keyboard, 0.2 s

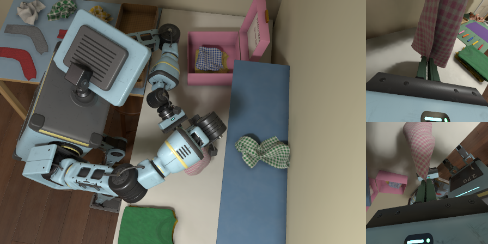R 22 1245 578, -27 90 35, -79 0 -61, 2. L -1 1447 623, 53 50 -69, -79 2 -61, 5. Base. Camera 2399, -1 90 44, 100 1 0

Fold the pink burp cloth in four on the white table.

R> x2 L> x5
